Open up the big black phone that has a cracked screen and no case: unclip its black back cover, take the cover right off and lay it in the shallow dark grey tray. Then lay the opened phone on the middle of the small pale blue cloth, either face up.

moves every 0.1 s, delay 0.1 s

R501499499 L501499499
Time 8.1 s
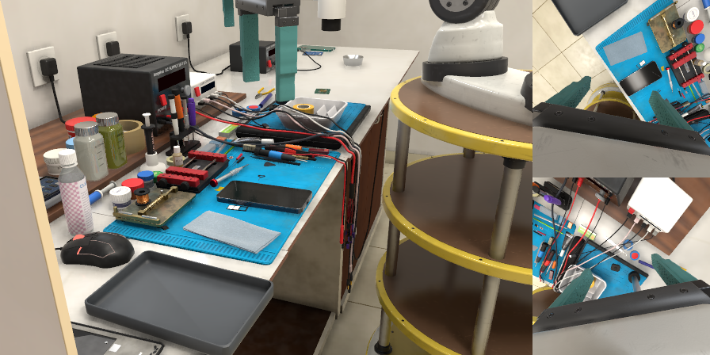C524 R482546575500600500460500592110e561440563 L499547433500600500460500592110e580442440

R502499496 L502499499501500500500
R503500491 L502500498502500501500
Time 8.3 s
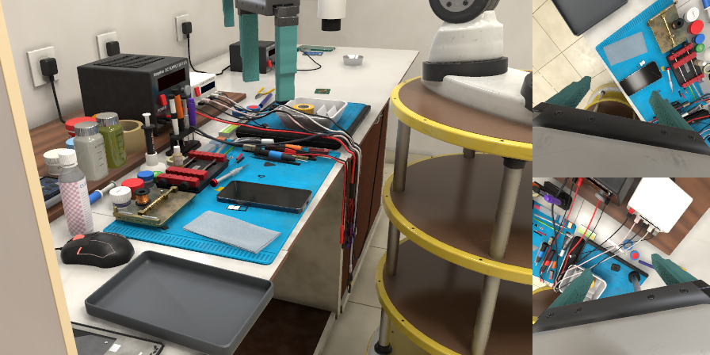C524 R482546575500600500460500592110e561440563 L499547433500600501460500592110e580442439

R505500482500501500500 L502500495505499502500
R506501471500503500485 L502499492508499502479
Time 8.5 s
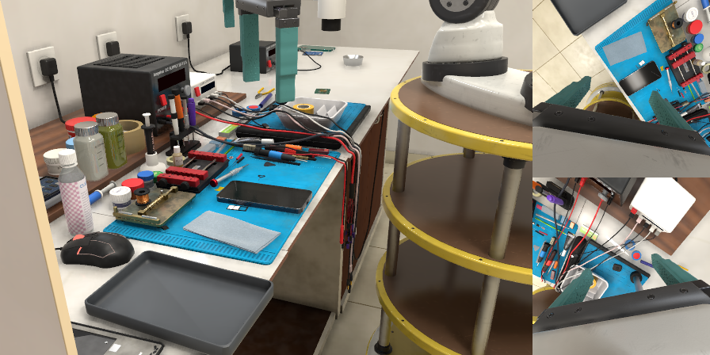C524 R482546571500600500461500592110e561439562 L500547432499600504460496591110e581442438

R508502458500505500500 L502500488511499502500
R510504447500507500500 L502500487515498503500
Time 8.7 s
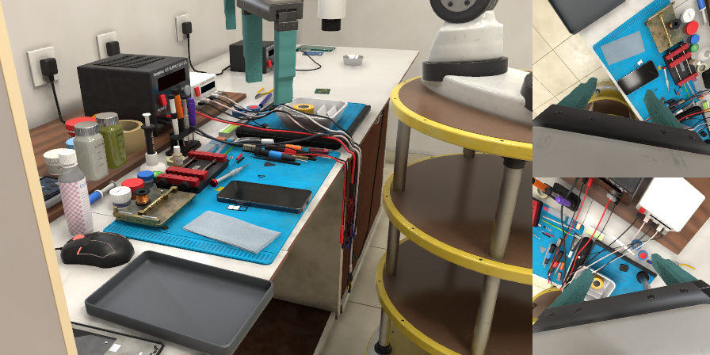C524 R484547562500600500464500593102e562438559 L500547430498599511459489591089e581443434

R511506441500509501500 L503499486517498504500
R512507438500510500500 L503498486518498504500
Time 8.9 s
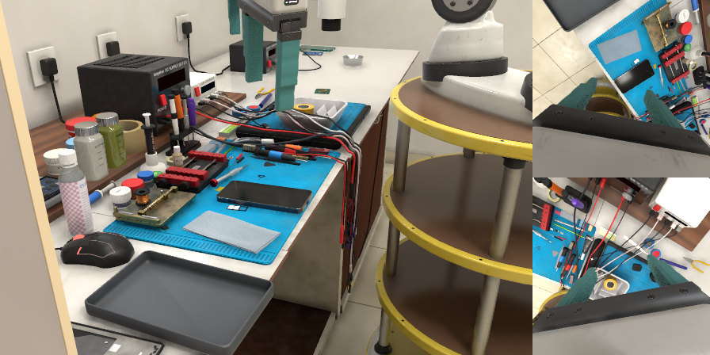C524 R486549549500600500471500596095e563436555 L500547427495597524458476588089e583444428

R512508437500511500500 L502498486519498504500
R511510437500511500500 L502499486520498505500
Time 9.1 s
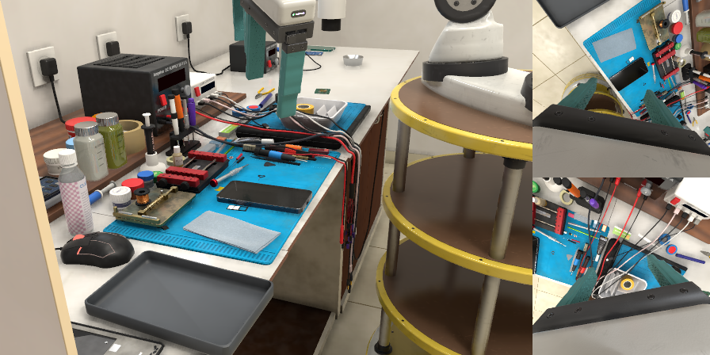C524 R488550536500600501479499598095e562435551 L500547424492592537458463583089e583447421

R512512438499511500500 L502498486520498505500
R512513438499512500500 L502498486520498504500
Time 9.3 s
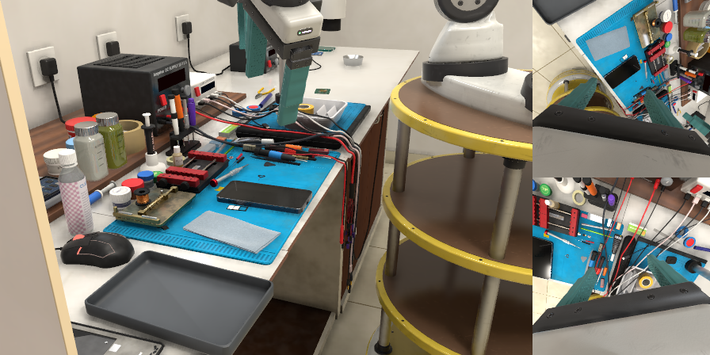C524 R490553522500600501487499599095e560436547 L500546421487585550458449575089e584450414

R512515438499512500500e480507482 L502497486519497504500
R511517439500511500500e477510480 L502497486519497504500
